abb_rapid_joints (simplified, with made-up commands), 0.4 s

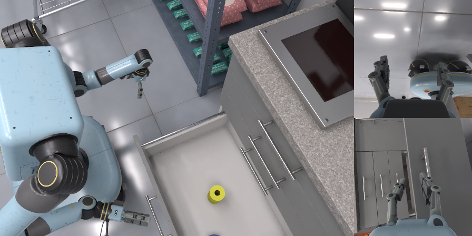R joints -43 9 125 -103 -41 31, 263 -396 256, 81 -55 -23, -21 10 -97, 34. L joints 29 0 92 0 -115 0, 431 241 111, -31 0 -95, 0 -100 0, 104. Torso joints 52. Camera 334 -520 1443, 16 36 -92, 92 -40 0
T_ROB_R: MoveAbsJ [-42.8,9.2,125.5,-102.6,-41.2,30.9], v10, fine, tool0;
T_ROB_R: g_MoveTo 33.9;
T_ROB_L: MoveAbsJ [29.0,-0.1,91.5,-0.1,-115.0,0.0], v10, fine, tool0;
T_ROB_L: g_MoveTo 104.0;
Set_torso [52.3];

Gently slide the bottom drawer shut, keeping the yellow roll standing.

T_ROB_R: MoveAbsJ [-36.9,14.1,116.8,-101.4,-35.0,27.2], v200, fine, tool0;
